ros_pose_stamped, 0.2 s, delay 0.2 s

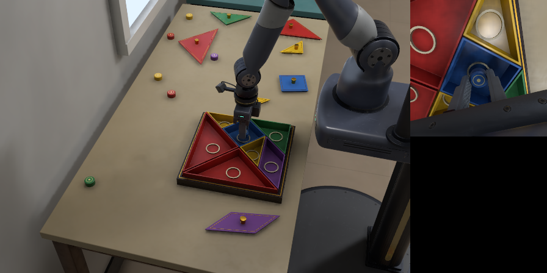R 384 116 48, 1 0 -100, 2 -100 0, 29. Base. Camera 164 1215 1075, 22 -70 -68, -96 -28 -2
pose: {position: {x: 0.3836, y: 0.1163, z: 0.0479}, orientation: {x: -1.000, y: -0.009, z: -0.004, w: 0.000}}
gripper: {position: 0.0289}
base: {forward: 0.0000, left: 0.0000, turn_left: 0.000}

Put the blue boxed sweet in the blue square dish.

pose: {position: {x: 0.3840, y: 0.1166, z: 0.0354}, orientation: {x: -1.000, y: -0.009, z: -0.005, w: 0.000}}
gripper: {position: 0.0266}
base: {forward: 0.0000, left: 0.0002, turn_left: 0.000}
